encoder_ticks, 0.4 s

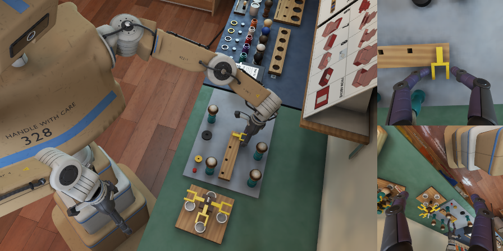R joints 115 1 -109 107 -54 11 34, 325 1 273, 6 21 -98, -97 25 0, 126, tips 0 -74 146, 0 74 147. L joints 69 44 -126 29 -56 37 28, 331 573 33, -15 -9 -98, -50 87 0, 43, tips 0 30 146, 0 -30 146. Torso joints 613. Base. Camera 661 -63 1151, -39 38 -84, 66 75 2
3355,2057,809,3268,1433,2174,2430,126,0,-74,146,0,74,147,2833,2551,617,2383,1414,2467,2366,43,0,30,146,0,-30,146,613,0,0,2048

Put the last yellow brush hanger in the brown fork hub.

3355,2057,809,3268,1433,2174,2430,126,0,-74,146,0,74,147,2833,2552,618,2384,1414,2466,2366,30,0,23,146,0,-23,146,613,0,0,2048
